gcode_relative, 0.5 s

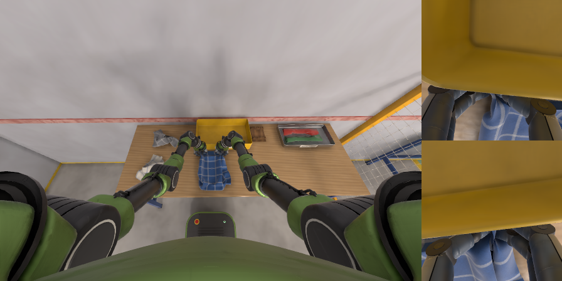R 580 -82 18, 0 -1 -100, -3 -100 1, 0, tips 0 -7 141, 12 8 144, -12 7 144. L 580 76 18, 0 1 -100, 3 -100 -1, 0, tips 0 6 142, 12 -8 144, -12 -8 144. Base. Head 0 58. Camera 104 0 978, 53 0 -85, 0 -100 0

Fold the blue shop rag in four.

T1 G91 G1 X0.4 Y-2.7 Z-1.3 A0.0 B0.0 C0.0 S0.8
T1 M100 (thumb) 0.0 -25.9 14.2
T1 M100 (index) 0.0 20.5 9.0
T1 M100 (middle) 0.0 20.9 9.7
T2 G91 G1 X0.1 Y1.6 Z-0.6
T2 M100 (thumb) 0.0 12.0 8.5
T2 M100 (index) 0.0 -10.0 6.2
T2 M100 (middle) 0.0 -9.6 6.4
